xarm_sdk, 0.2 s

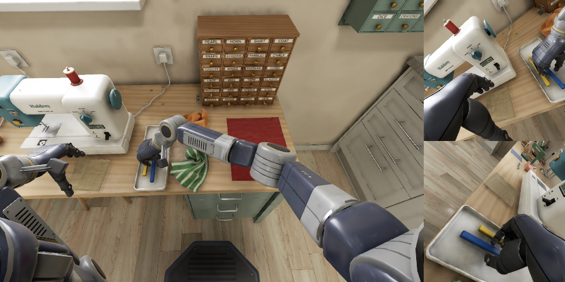R 447 229 253, 0 0 -100, -1 100 0, 10, tips 15 29 125, 15 64 125, 6 43 74, -10 41 66, -21 39 59. L 330 380 430, 0 0 -100, -98 -17 0, 96, tips 15 12 123, 21 -106 124, 4 -106 125, -13 -107 122, -28 -104 102. Base. Head 0 55. Camera 105 2 903, 57 0 -82, 0 -100 0
right.set_servo_cartesian([446.7, 229.1, 253.3, -179.9, 0.1, -179.6])
right.set_gripper_position(84)
right.move_thumb(14.9, 29.1, 124.8)
right.move_index(15.1, 63.8, 125.4)
right.move_middle(6.1, 43.4, 74.3)
right.move_ring(-10.2, 40.7, 65.5)
right.move_little(-21.2, 38.9, 59.4)
left.set_servo_cartesian([330.0, 380.1, 429.9, 179.9, 0.0, -80.0])
left.set_gripper_position(850)
left.move_thumb(15.0, 12.0, 123.1)
left.move_index(21.1, -105.7, 124.2)
left.move_middle(4.0, -106.2, 125.3)
left.move_ring(-12.6, -106.9, 121.5)
left.move_little(-28.2, -104.4, 102.2)
base.move(0.0, 0.0, 0.0)
head.move(0.0, 55.1)

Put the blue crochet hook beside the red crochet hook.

right.set_servo_cartesian([445.6, 229.1, 248.4, -179.9, 0.1, -179.6])
right.set_gripper_position(83)
right.move_index(15.4, 64.1, 125.9)
right.move_middle(5.8, 43.4, 73.8)
right.move_ring(-10.2, 40.7, 65.7)
right.move_little(-20.8, 38.9, 59.4)
base.move(-0.1, 0.1, 0.0)
